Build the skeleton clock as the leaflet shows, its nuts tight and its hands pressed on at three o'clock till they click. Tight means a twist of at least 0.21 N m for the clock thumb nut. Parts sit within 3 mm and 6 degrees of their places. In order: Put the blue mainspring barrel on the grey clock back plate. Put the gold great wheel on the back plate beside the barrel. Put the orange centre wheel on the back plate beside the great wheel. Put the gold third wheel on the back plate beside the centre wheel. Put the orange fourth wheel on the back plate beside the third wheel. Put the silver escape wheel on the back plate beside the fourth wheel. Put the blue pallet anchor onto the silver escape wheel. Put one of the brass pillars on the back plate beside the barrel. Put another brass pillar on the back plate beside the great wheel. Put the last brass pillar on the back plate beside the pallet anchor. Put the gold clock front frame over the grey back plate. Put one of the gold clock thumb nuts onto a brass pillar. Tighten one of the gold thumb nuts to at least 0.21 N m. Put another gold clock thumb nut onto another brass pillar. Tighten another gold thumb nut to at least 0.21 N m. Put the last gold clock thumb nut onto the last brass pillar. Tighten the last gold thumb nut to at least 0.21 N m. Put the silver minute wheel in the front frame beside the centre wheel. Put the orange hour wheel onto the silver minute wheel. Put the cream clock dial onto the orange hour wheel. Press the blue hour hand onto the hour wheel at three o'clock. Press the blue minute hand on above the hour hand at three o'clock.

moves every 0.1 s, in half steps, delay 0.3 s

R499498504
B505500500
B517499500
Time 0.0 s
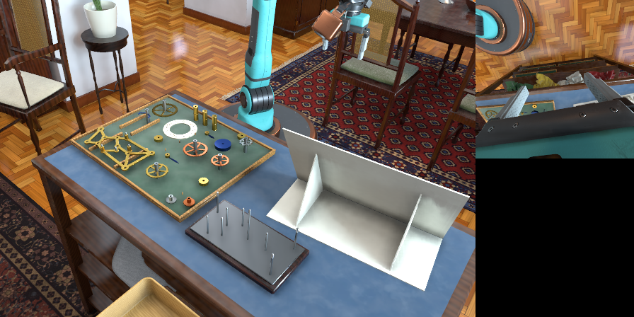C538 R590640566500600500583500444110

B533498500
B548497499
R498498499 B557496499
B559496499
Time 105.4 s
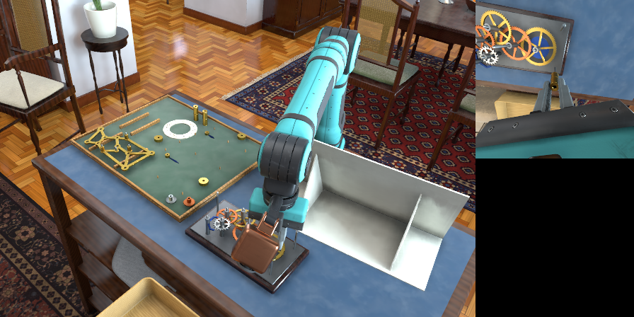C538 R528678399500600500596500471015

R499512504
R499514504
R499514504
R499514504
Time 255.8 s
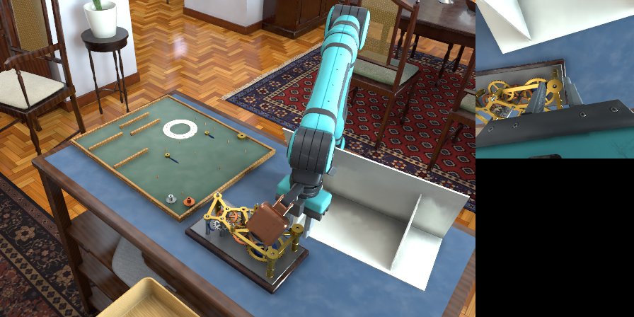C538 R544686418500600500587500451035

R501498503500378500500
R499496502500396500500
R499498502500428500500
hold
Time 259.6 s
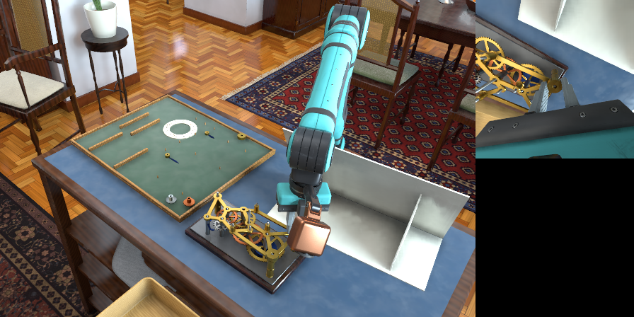C538 R544686418500600500600500503027

R499496502500502500514
R499496502500502500508
hold
hold
R501494503
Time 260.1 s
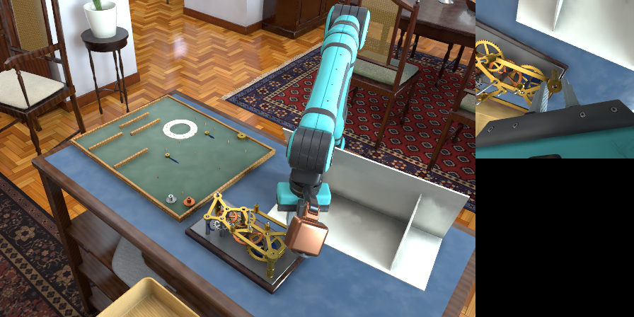C538 R544686418500600500600500501035

R501476504
R499454504497500501500
R485430507497502501500
R466418511497506501500
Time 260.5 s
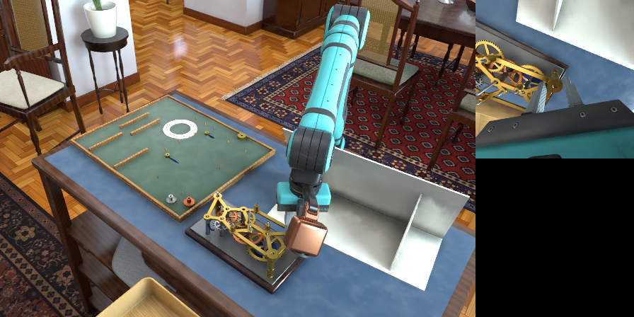C538 R544686418500600500600500500035

R431428522500514500500
R398448529500520500500
R371474539500524500500
R359494545500526500500
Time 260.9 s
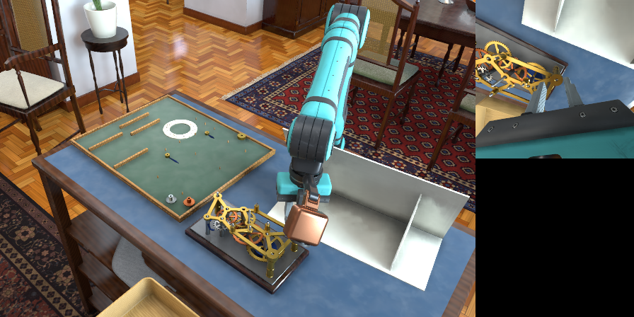C538 R542678419500600499600500500035

R359508560500528500500
R369514576500528500500
R388518600500530500500
R408518620500530500500
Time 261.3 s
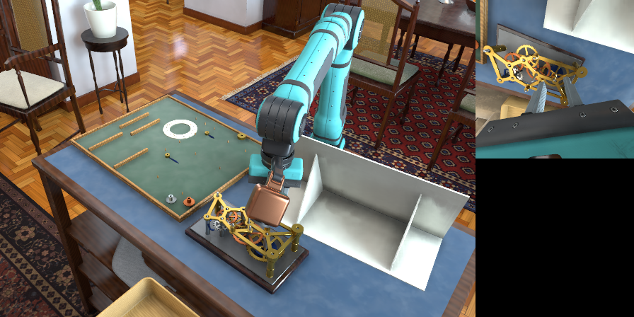C538 R522672424500600499599500486035

R436518636501528503500
R458518646501526503500
R481516653501524503500
R497516656500522500500
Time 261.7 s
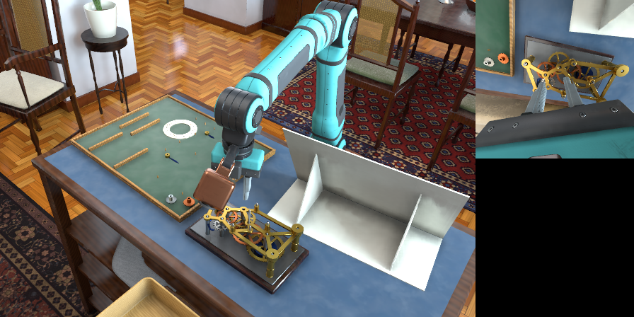C538 R506675436501600499596499472035

R510516656500522500500
R518516655500520500500
R522516657502520501500
R523514655502518501500
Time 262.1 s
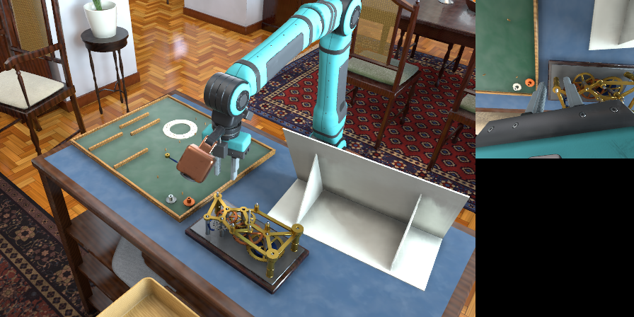C538 R501678459500600499591499459035

R523514655502518501500
R523514655502518501500
R523516655502520501500
R523516655502520501500
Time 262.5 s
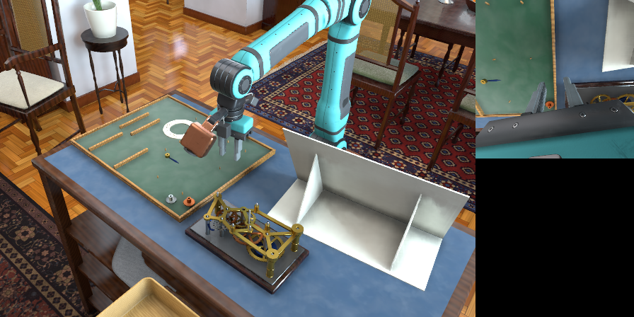C538 R503681483500600499586499450035

R522520650502518501500
R523524649502518501500
R522536640500516500500
R520548628500516500500
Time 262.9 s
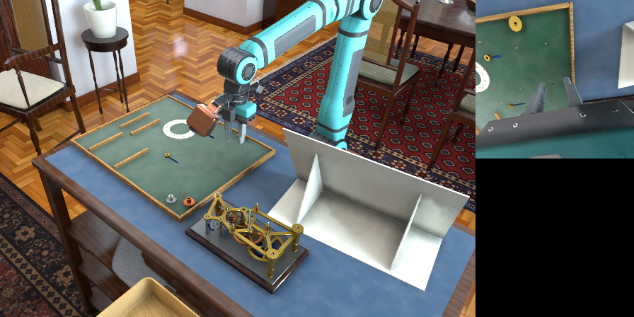C538 R507684507500600499581499441035

R516560597502512501500
R510562565502508501500
R505546534
hold
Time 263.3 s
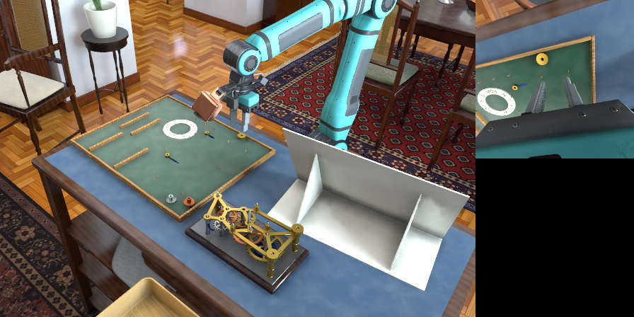C538 R510689529500600498575499434035

hold
hold
hold
hold
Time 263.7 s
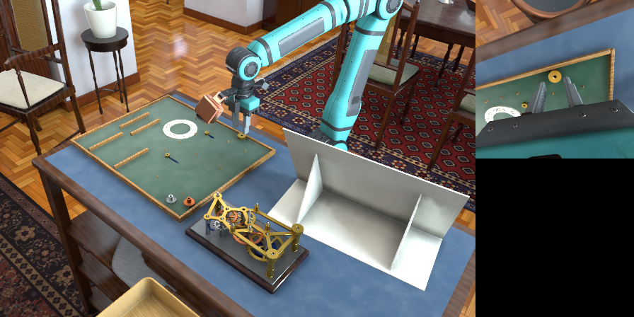C538 R511697537500600499572499431035

R502498501
R504500499
hold
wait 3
R504514501500502500500
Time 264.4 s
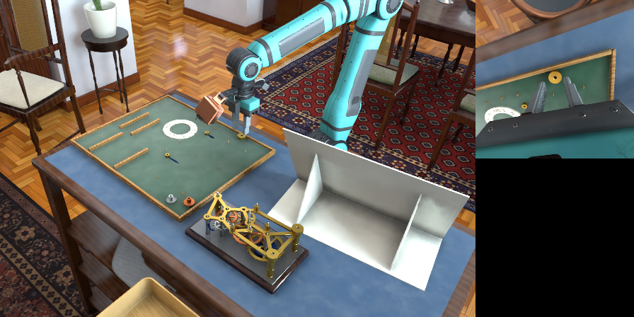C538 R511697537500600499572499431035

R508530503
R507542505
R505542504
R503528503
R502516501
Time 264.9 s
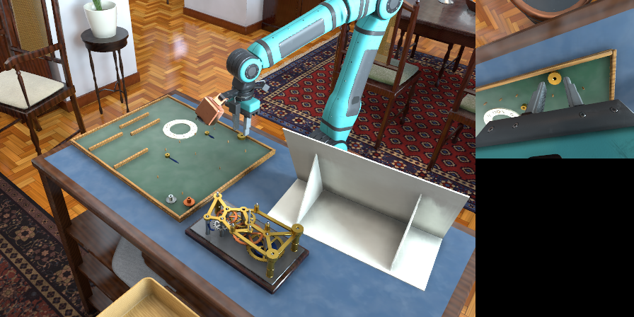C538 R512699537500600499572499431035

hold
R502500501500500500465
hold
hold
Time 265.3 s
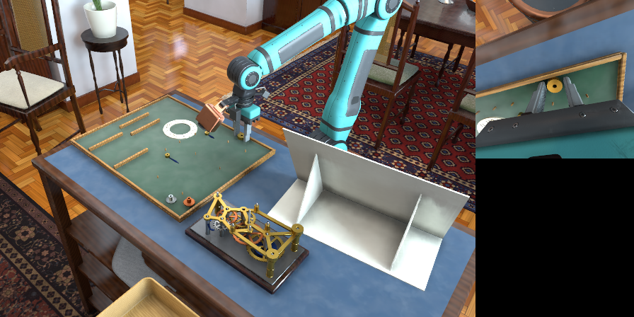C538 R512705538500600499572499430035

hold
R500494500
R500478500
R500458500
R500430494499496502500
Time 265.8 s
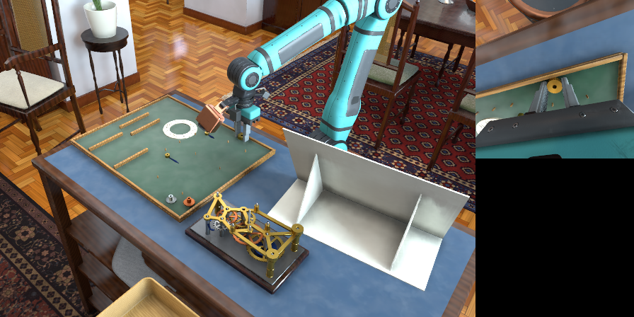C538 R512705538500600500572499430027

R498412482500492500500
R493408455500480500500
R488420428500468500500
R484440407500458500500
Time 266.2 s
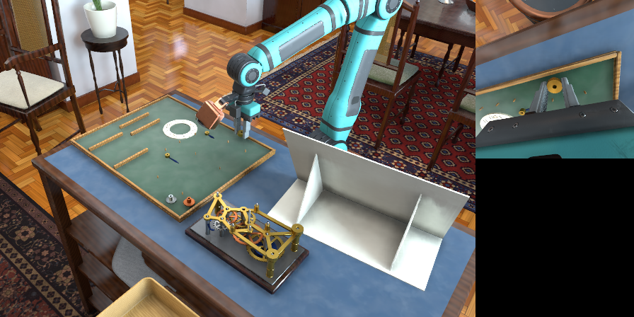C538 R512700538500600500572500431027

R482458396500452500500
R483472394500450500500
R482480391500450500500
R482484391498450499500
